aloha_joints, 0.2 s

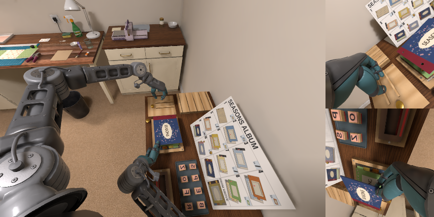R joints 28 -7 -89 100 -16 -88 -116, 337 232 73, 89 44 -9, -6 -7 -100, 0, tips 15 41 123, 24 52 125, 5 53 124, -10 42 56. L joints 73 78 -88 89 114 -47 -47, 534 445 92, 0 0 -100, -72 69 0, 23, tips 15 -28 124, 24 -65 125, 6 -66 125, -10 -40 66. Torso joints 436. Base. Head 48 55. Camera 209 54 686, 39 43 -82, 74 -67 0
[1.270, 1.370, -1.533, 1.547, 1.993, -0.813, -0.827, 0.24, 0.015, -0.028, 0.124, 0.024, -0.065, 0.125, 0.006, -0.066, 0.125, -0.010, -0.040, 0.066, 0.495, -0.122, -1.548, 1.747, -0.274, -1.537, -2.028, 0.00, 0.015, 0.041, 0.123, 0.024, 0.052, 0.125, 0.005, 0.053, 0.124, -0.010, 0.042, 0.056, 0.436, 0.000, 0.000, 0.000, 0.832, 0.953]

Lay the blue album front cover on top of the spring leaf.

[1.239, 1.377, -1.535, 1.536, 2.024, -0.796, -0.883, 0.24, 0.015, -0.027, 0.124, 0.024, -0.065, 0.125, 0.006, -0.066, 0.125, -0.010, -0.040, 0.066, 0.495, -0.122, -1.548, 1.747, -0.277, -1.536, -2.029, 0.00, 0.018, 0.073, 0.106, 0.019, 0.035, 0.116, 0.005, 0.039, 0.116, -0.010, 0.043, 0.056, 0.436, 0.000, 0.000, 0.000, 0.831, 0.953]
